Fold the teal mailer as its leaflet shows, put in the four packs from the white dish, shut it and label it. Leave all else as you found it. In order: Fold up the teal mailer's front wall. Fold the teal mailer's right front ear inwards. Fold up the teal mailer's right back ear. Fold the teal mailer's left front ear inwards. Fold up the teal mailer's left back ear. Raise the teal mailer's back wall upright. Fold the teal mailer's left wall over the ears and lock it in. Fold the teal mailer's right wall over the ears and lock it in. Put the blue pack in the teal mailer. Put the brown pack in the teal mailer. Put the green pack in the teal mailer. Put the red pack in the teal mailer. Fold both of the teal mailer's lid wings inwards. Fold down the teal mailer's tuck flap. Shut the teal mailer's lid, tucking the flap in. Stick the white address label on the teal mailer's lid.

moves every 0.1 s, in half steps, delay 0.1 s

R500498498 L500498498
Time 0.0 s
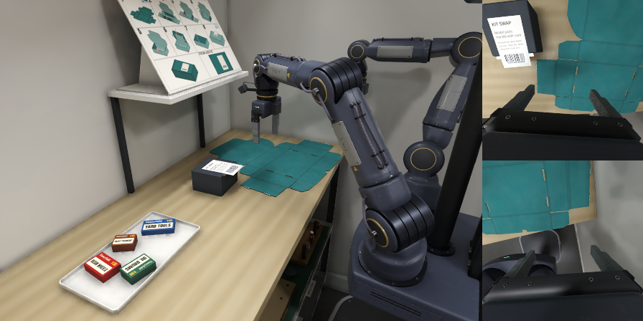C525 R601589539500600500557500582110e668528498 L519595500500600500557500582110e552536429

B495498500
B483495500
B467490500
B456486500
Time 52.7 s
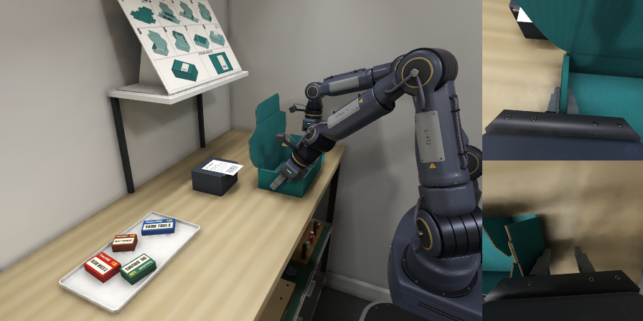C525 R566625547492598483545519587047e636545520 L524629477448581526545500590009e595529419

R480456459475500517500
R477448453475502521500
R471446448481506525500
R464450440490508529500
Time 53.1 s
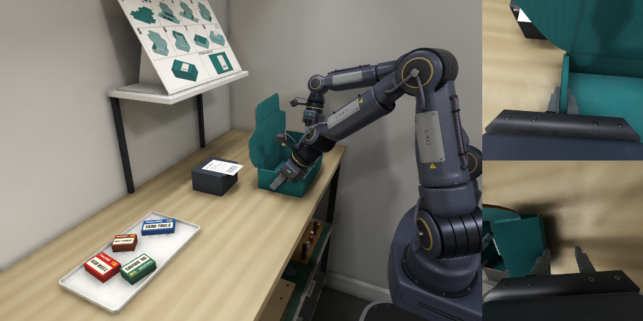C525 R561616538477592468542539582048e641543520 L524629477448581527545499589009e595529419

R460470432496510528500
R458488430502512528500
R465510444507514526500
R472524462513514521500
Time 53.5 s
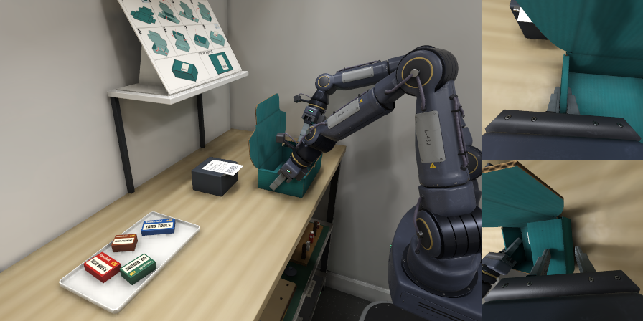C525 R553613525457586472541546579048e647538516 L524629477448581526545500590009e595529419

R481530479521512515500
R486528493529508508500
R490524501532506506500
R492524504534506504500
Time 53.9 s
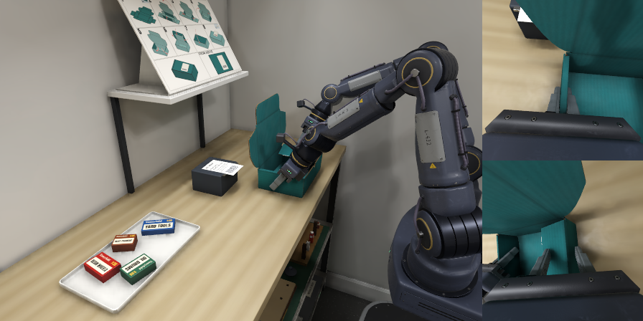C525 R550619523449586490542535584048e648535511 L524629477447581526545500590009e595529420

R492522506536506502500
R494520506536504500500
R496520508536504498500
R499522512534502496460
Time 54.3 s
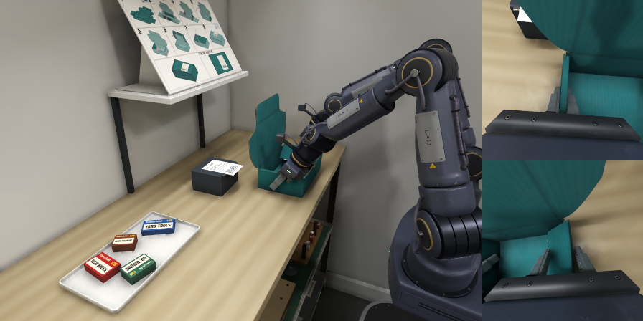C525 R548623524449585514545513588048e643532501 L524629477448581526545500590009e595529420

R501522516526500495460
R503524518518500495500
R505522514
R502518508
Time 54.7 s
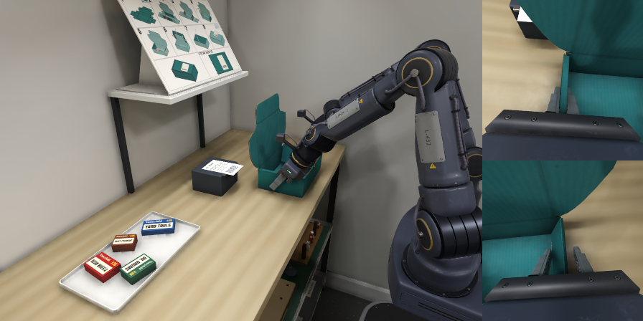C525 R548627527450583524545500589029e638532495 L524629477448581526545500590009e595529420

R504512508
hold
R502504502500502500496
hold
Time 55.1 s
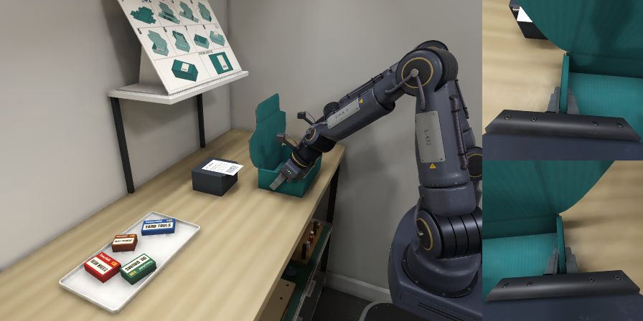C525 R549628528451583525545500589009e637532496 L524629477448581526545500590009e595529420

hold
hold
hold
hold
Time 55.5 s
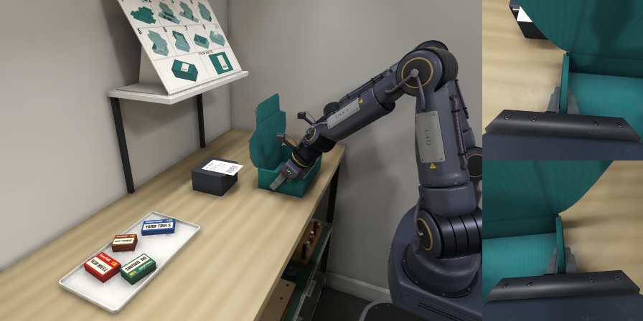C525 R549629528451583525545500589009e637532496 L524629477448581526545500590009e595529420

hold
R500504500500502500497
R500506500500502502497
R500508500502502504497
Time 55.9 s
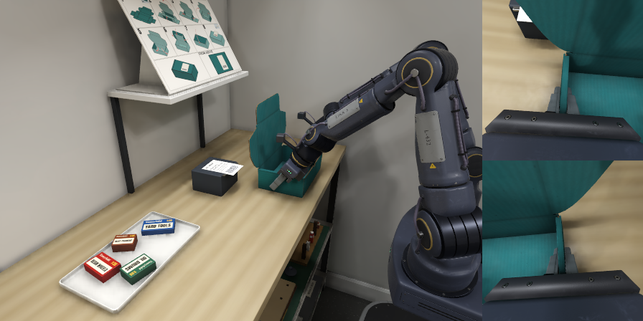C525 R549629528450583525545500589009e637532495 L524629477448581526545500590009e595529420

R500512500
R500516500502502504497
R500522500502502506504
R500526500
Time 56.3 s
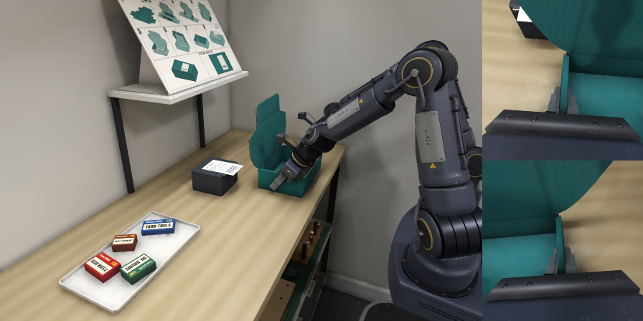C525 R549629528449582525545500589008e637532495 L524629477448581526545500590009e595529420

R502530500502502506500
R502534500
R502536500
R502536500502502504497
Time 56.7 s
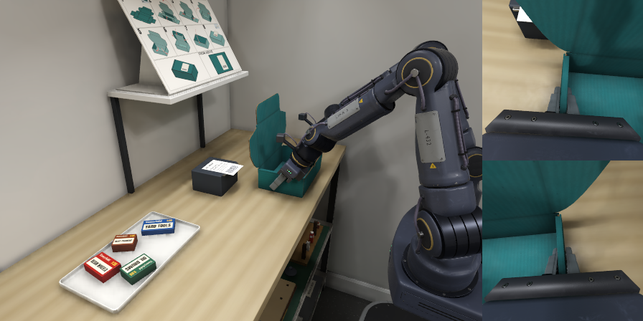C525 R549630527449582525545501589012e636532495 L524629477448581526545500590009e595529420

R502538502
R502538502
hold
hold
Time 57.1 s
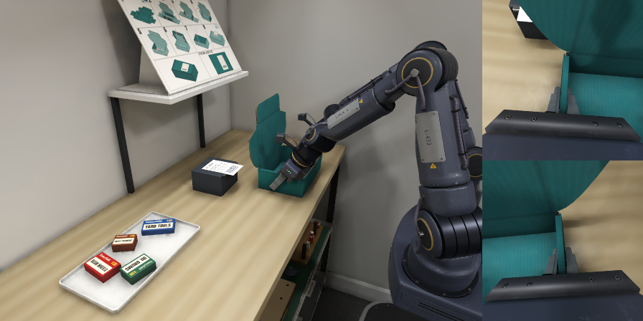C525 R549630527449583525545501589010e636532496 L524629477448581526545500590009e595529420

R500538502506502506497
hold
hold
R500540502
R500542502
R500544502
R500544502504502506496
hold
R500546502
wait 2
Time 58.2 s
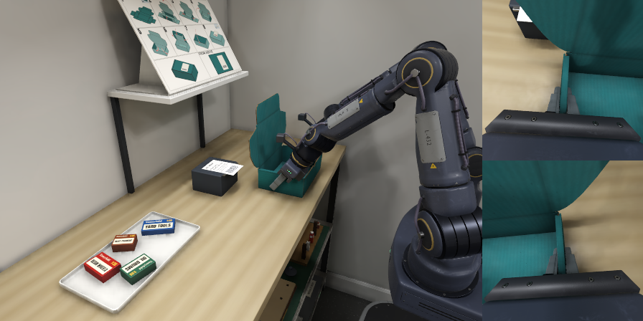C525 R549630527450583525545501589010e636532496 L524629477448581526545500590009e595530420

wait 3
R500532502
R500520502504500504500
R500510502
R500502500502500502495
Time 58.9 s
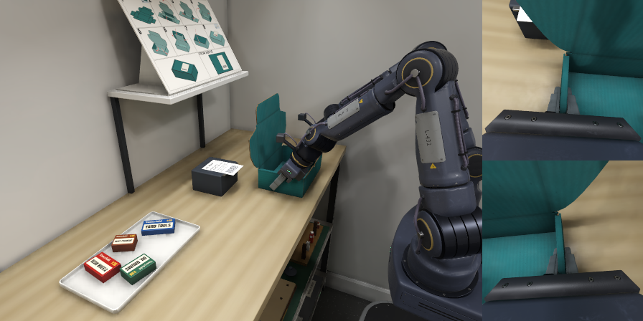C525 R549630528450583525545500589009e636532495 L524629477448581526545500590009e595530419

R500500500
hold
R498506500502500506500
R498512500502500508505
R498518500
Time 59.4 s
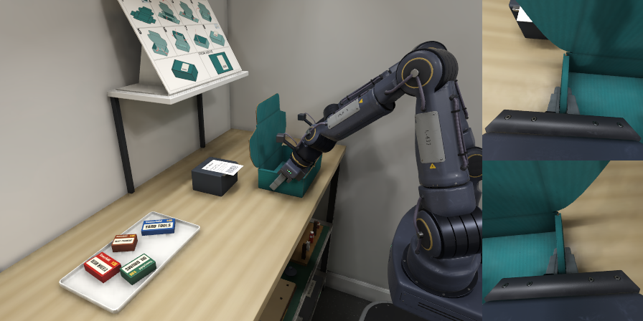C525 R549630528451583525545500589009e636532495 L524629477448581526545500589009e595529420

R498522500504500508500
R498528500
R498532500504502508490
R498536500
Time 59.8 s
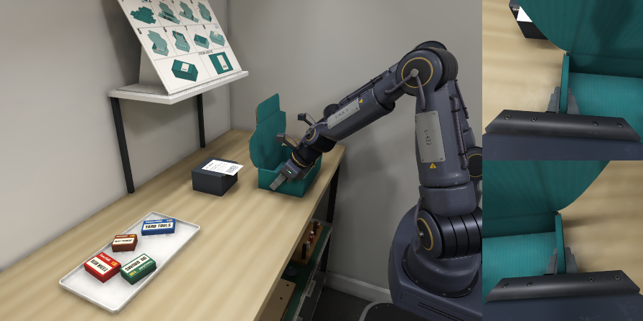C525 R549630527451583525545500589009e636532495 L524629477448581526545500589009e595529420

R500540502
R500542502504500508509
hold
R498542500504500508490
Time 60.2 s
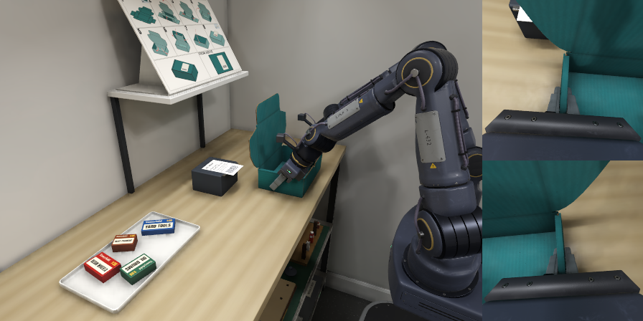C525 R549630527451583525545500589009e636532495 L524629477448581526545500590009e595529420

R498542500502500508509
hold
R498540502
hold
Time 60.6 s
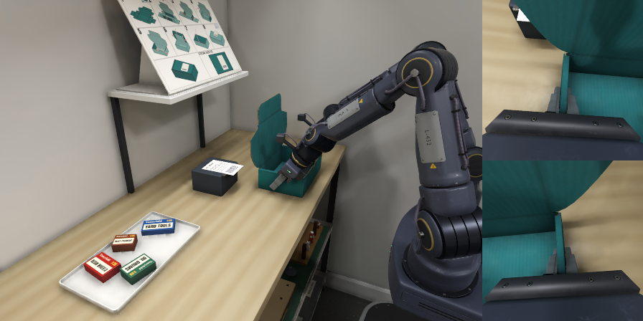C525 R549630527451583525545500589010e636532496 L524629477448581526545500590009e595530420

hold
hold
hold
R498516502505502510520 L500504500500500502521
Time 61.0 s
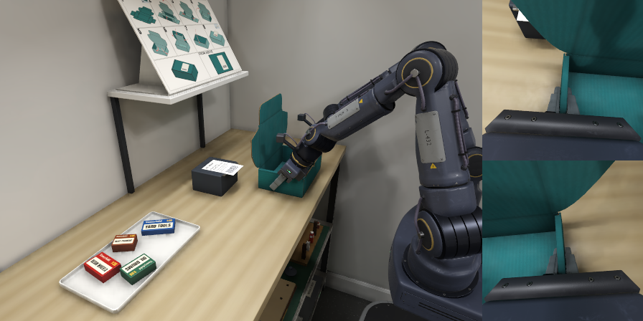C525 R549630527451583525545500589009e636532496 L524629477448581526545500590009e595530420

R498494502 L500500500
R498490502 L500498500
R500488498 L504494498
R517470489 L520472491
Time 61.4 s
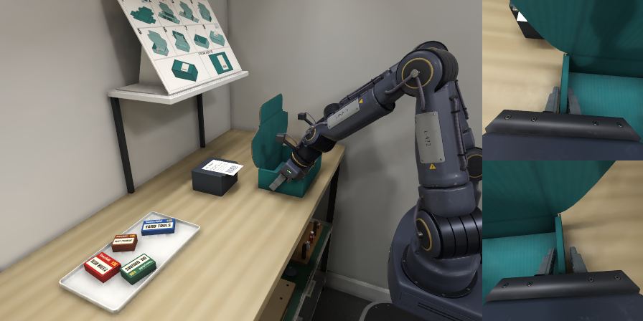C525 R549629528449582526546500589029e637532494 L524629477448581526545500590029e596529419

R535444482 L537446480500500500505
R551426477 L546422471498504498500
R559426481500500498504 L542422462494508496519
R572436494495500488500 L517438453488516493500
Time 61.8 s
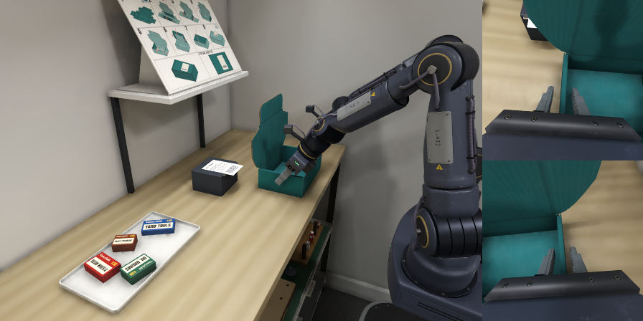C525 R557618524448581527546500589029e653526491 L531617472449582526546501589042e600524402

R585448513491500480508 L493458446481522487524
R598456528487500475500 L473472441475526485500
R598464532487498475500 L471480446475528485522
R584472529487498477500 L471482450477526485500
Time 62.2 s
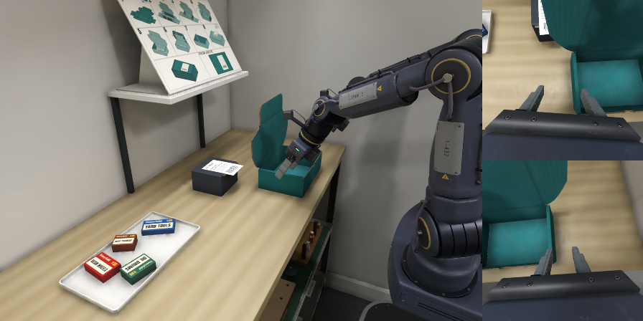C525 R574607527459589521546500589037e670526496 L529608461460589521560508579080e593524390

R567480522491500480500 L473484453481524487500
R539488512495500488500 L482490471487516491500
R514496503498500496503 L495498488
hold
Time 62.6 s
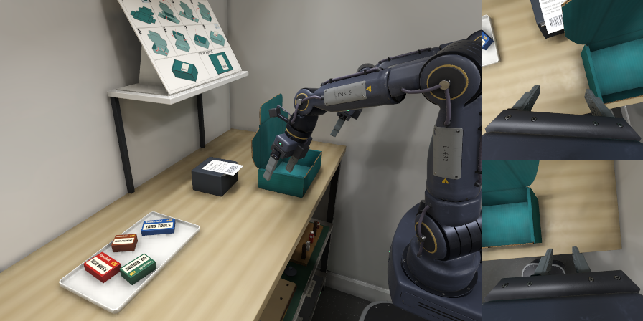C525 R586603531469594516545500589037e675526496 L524606454470594516571511569091e590525388

hold
hold
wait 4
R504500500 L500500498
hold
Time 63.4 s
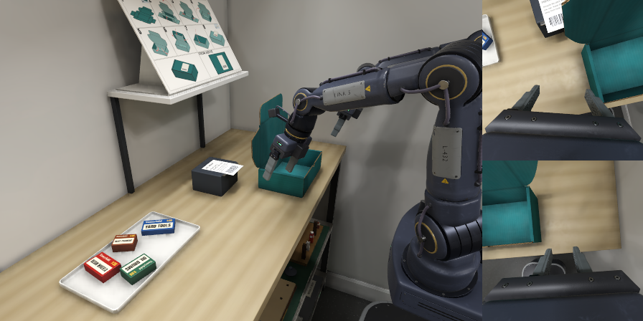C525 R586603531469594515545500589040e675526496 L524606454470594516571511569091e590525389

hold
L502500498
hold
B500501501
B502508504
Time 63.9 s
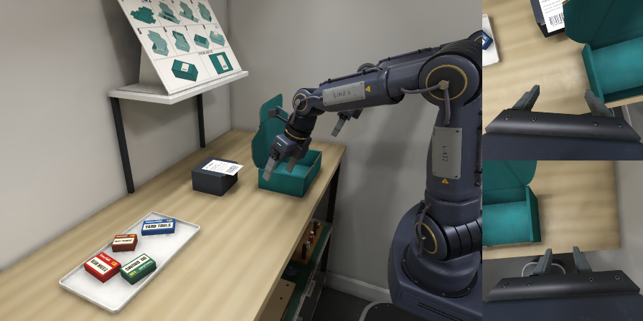C525 R586603531469594515545500589040e675526496 L524606454470594516571511569091e590525388

B506521511
B511536518
B515548525
B516555528
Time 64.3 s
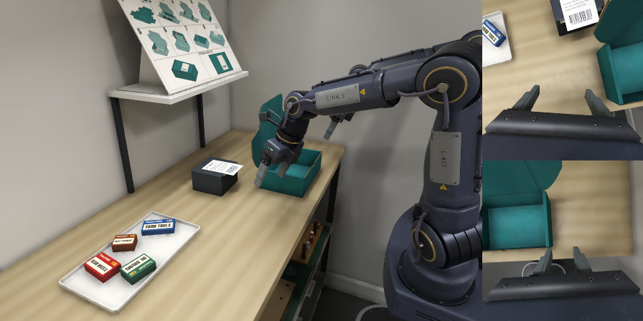C525 R570603520468594514541500591040e660526489 L512606439469594514568511573091e581525377

B516557529
B515554528
B514548526
B510535519
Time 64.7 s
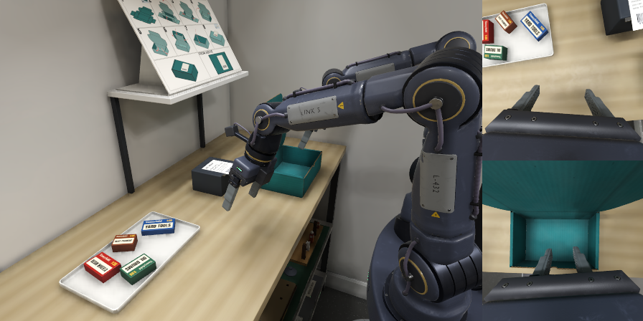C525 R544603497468594511533500594040e637526474 L493606412468594512562511578091e567525356

R506500504500500500500 B506520510
hold
hold
hold
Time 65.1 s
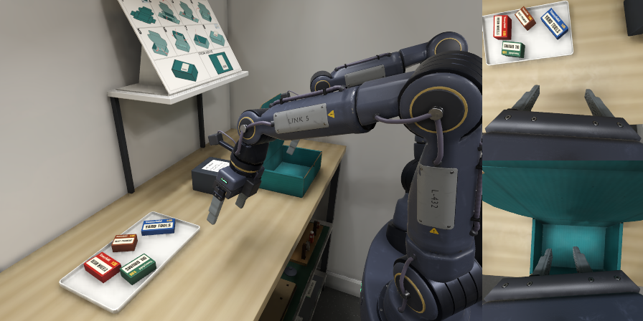C525 R540604493468594511532500595040e632526471 L490606406468594511561511579091e565525351

hold
hold
R500498498
hold
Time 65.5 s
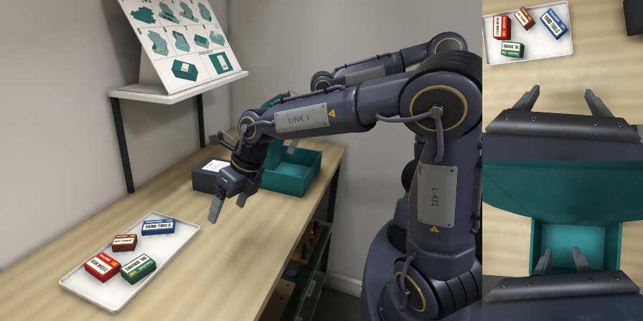C525 R539604492468594511532500595040e632526471 L489606406468594511560511579091e565525351

hold
R521498523500502500500 L475504509500516498500
R543498548498504498500 L447510521500534494500
R560500567496506498500 L428514528500546492500
R564500570496506498500 L426514528500548492500
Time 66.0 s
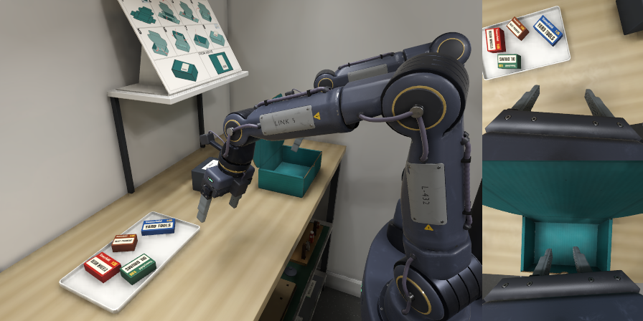C525 R546603500469594510534501594040e637527472 L480608410474595516575509566091e557527358

R568500574498506498500 L424514528500550492500
R567498576498506498500 L426514528500548492500
R567498576498506498500 L426514528500548492500
R569498576498506498500 L425512526500548494500
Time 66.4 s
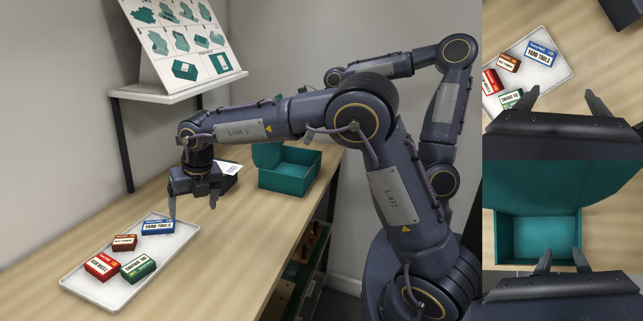C525 R560603516470595510538503593040e643528472 L465611416487597522593504536091e539537366

R568500574496506498500 L433512524502544494500
R569498576496508498500 L445508519502536496500
R566500572498506496500 L469504510500520498500
R566500570498506496500 L490500503500508500500
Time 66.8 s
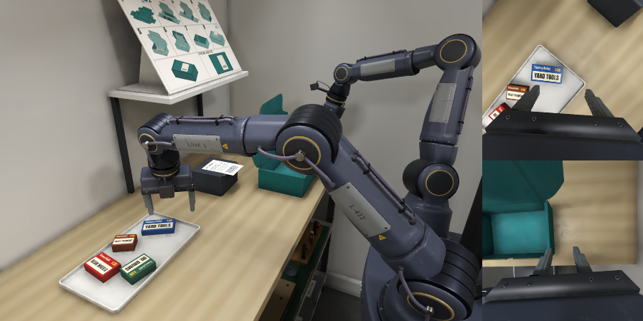C525 R574604532472596508542505591040e643528472 L453613420497597525599500512091e525549372

R556498561498506498500
R541498546
R523498525
hold
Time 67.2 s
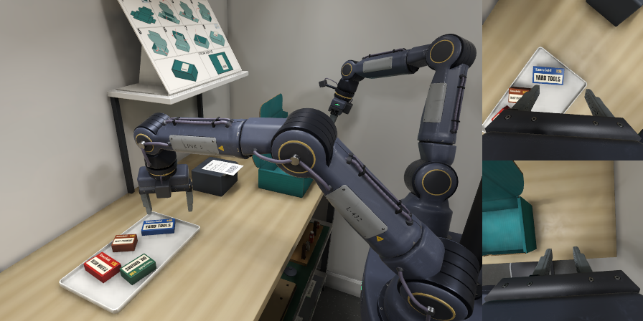C525 R583604542473596508544506589040e639527473 L453613420497597525599500511091e525549372

hold
hold
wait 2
L502496498
R500498498
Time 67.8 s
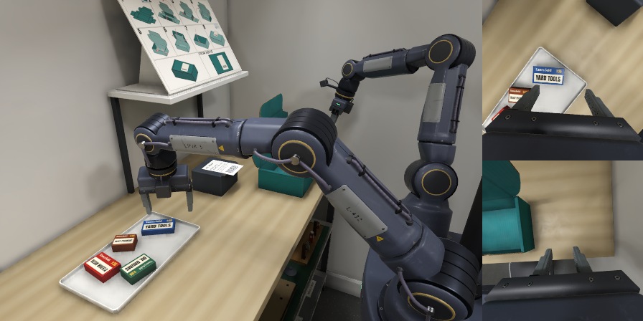C525 R583604542473596508544505589040e639527473 L453613420497597525599500511091e525549372

hold
hold
hold
L484516507
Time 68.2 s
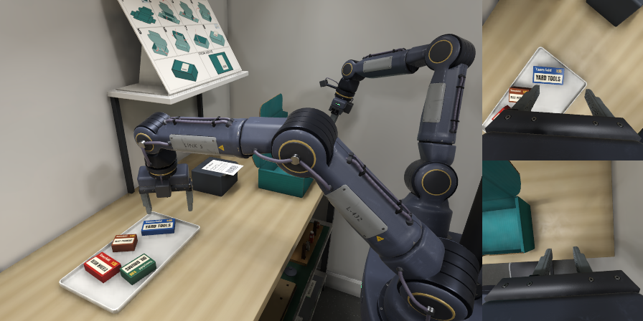C525 R583603542473596508544505589040e639527473 L453613420497597525599500511091e525549372

L469532516
L459542520
L459542518
L469542516
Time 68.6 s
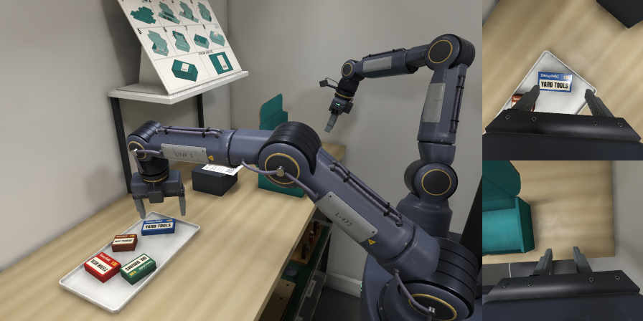C525 R582603542473596508544505589040e639527473 L446621424498597524599500511091e518559377

L479542511
L490540505
L496536500
L502522498
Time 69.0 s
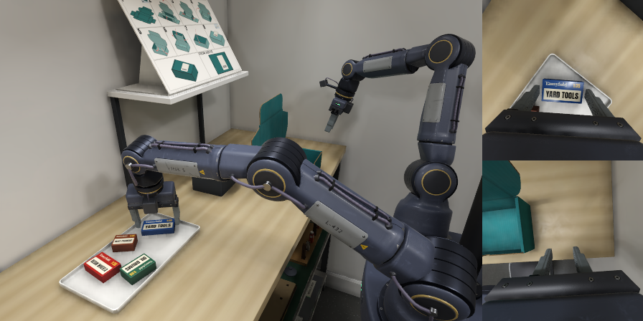C525 R583603542473596508544505589040e639527473 L443630426497597525599500511091e515565379

hold
L502498498
L500498498500500500497
hold
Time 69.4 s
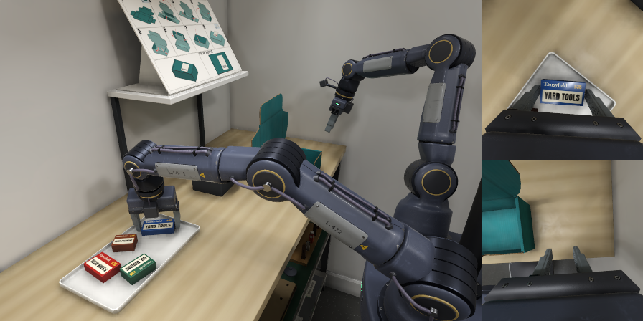C525 R583603542473596508544505589040e639527473 L443631426497597525599500511091e515565379

hold
hold
L502498498500500500497
hold
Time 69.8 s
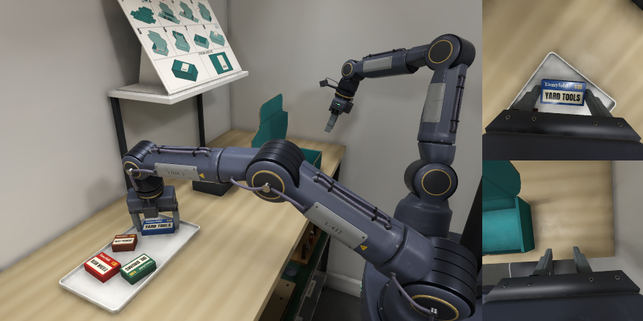C525 R583603542473596508544505589040e639527473 L443631426498597525599500511085e515565379

L502498500500500500497
hold
hold
L502498498500500502497
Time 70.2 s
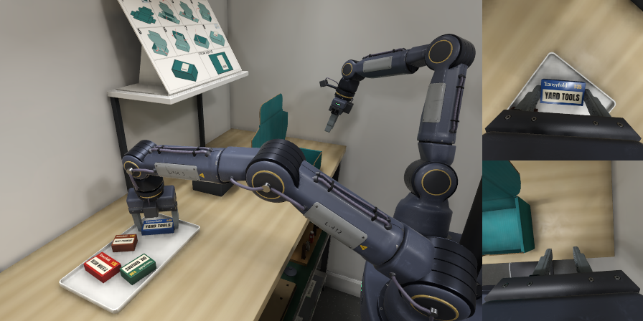C525 R583603542473596508544505589040e639527473 L443631426498597524599500511083e515565379

hold
hold
hold
L516472491
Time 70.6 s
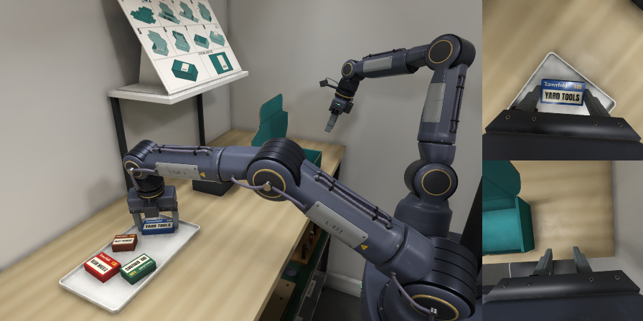C525 R583603542473596508544505589040e639527473 L443631426497597524599501511082e515564379

L529444484
L541422482502498500500
L549426483500496498500
L562432492500490500500
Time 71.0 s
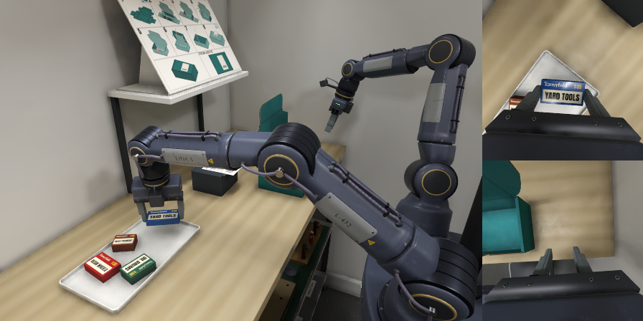C525 R583603542473596508544505589040e639527473 L450618423497597525599500512082e522553374

L577444508500482500500
R502498498 L589464523500472500500e574432496
L594482533500466498500
L596492539500462498500
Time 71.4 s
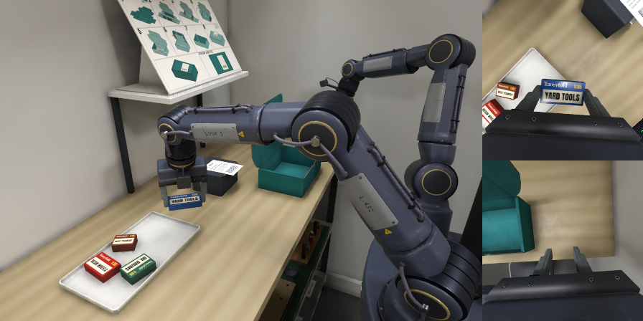C525 R583603542473596508545505589040e639527473 L467610427492597524595500530082e537539372

L594496539500462500500
L596498541500462500500
L596496541500462500500
L594496539500462500500
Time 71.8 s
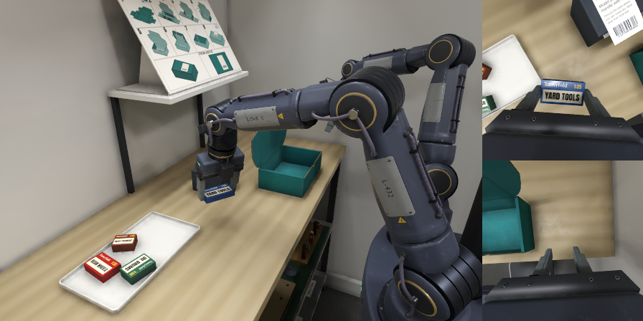C525 R583603542473596508544505589040e639527473 L487609436486597521583500555082e551531373

L596496539500462500500
L594498539500462498500
L597498543500462498500
L595498543500462498500
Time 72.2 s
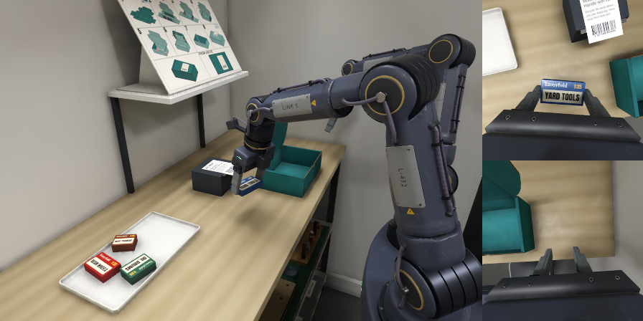C525 R583603542473596508544505589040e639527473 L507609444481597516565500576082e564527376

L593496547500466500500
L588496559500472500500e555504545
L578498570500478500500
L569498580502486498500
